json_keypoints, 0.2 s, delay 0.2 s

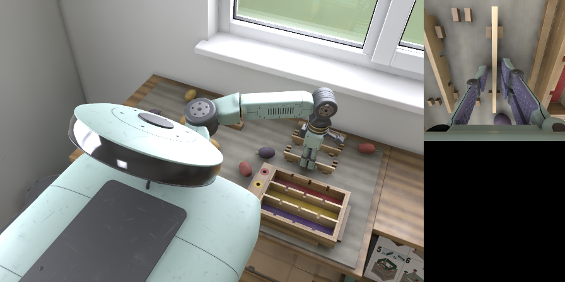R 730 -186 39, 0 0 -100, -100 -1 0, 24. Base. Camera -219 -288 1014, 64 31 -70, 44 -90 0
{"arm": {"points": [730.4, -185.7, 159.3, 751.8, -185.4, 39.3, 708.2, -185.6, 39.4]}, "base": [0.0, 0.0, 0.000]}

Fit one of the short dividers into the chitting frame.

{"arm": {"points": [730.3, -186.1, 156.7, 739.9, -185.9, 36.7, 719.9, -186.0, 36.8]}, "base": [-0.1, 0.1, 0.000]}
